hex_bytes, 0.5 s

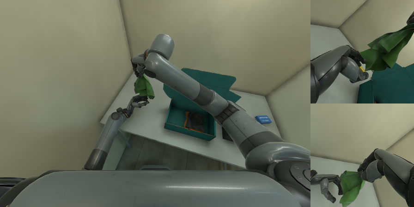R -84 348 432, -12 99 12, -67 -17 72, 0, tips 16 37 124, 24 50 125, 6 48 124, -14 43 56. L -59 533 410, 97 -1 24, 24 -10 -97, 29, tips 17 -24 123, 26 -70 125, 6 -70 125, -15 -70 121. Base. Head 0 54. Camera 678, 0 81 58, 100 0 0

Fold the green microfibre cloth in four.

800800800800800800FFF8008008008008008008008008008008008007B27D1834800800800B15800800800800800800800800800800800800800800800800800
